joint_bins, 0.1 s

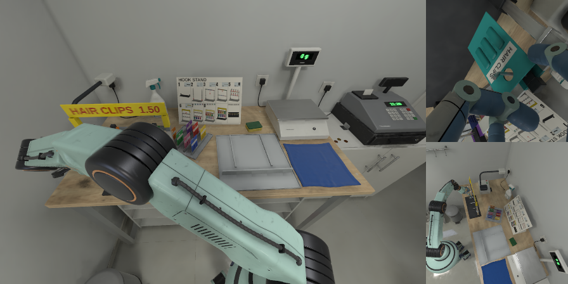R joints -40 46 63 -41 60 87, 608 339 162, 48 -27 -83, 73 -40 55, 58, tips 0 29 102, 36 20 147, -36 20 147. Torso joints 303. Base. Camera 39 168 678, 60 -37 -71, -52 -85 0

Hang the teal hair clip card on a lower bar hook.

129 129 126 128 128 127 78 128 128 128 128 128 128 128 128 128 128 128 128 128
